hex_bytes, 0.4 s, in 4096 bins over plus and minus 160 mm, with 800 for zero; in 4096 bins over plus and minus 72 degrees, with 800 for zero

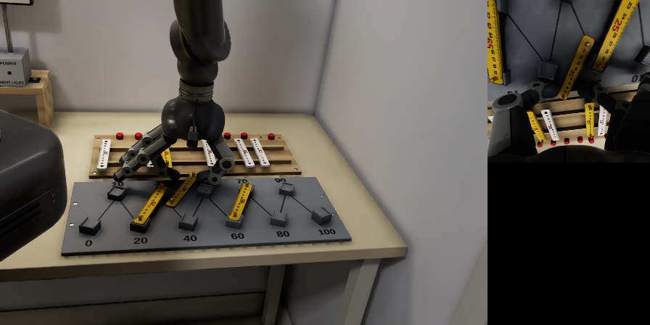R -58 511 792, -4 100 0, -100 -4 -2, 30, tips 0 -28 158, 30 125 157, 0 25 160, -30 124 157. Camera 520, 5 50 86, 100 -10 0

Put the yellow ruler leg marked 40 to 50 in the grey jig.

8027FC83F800800800CD8800800800800800800800800800800800800
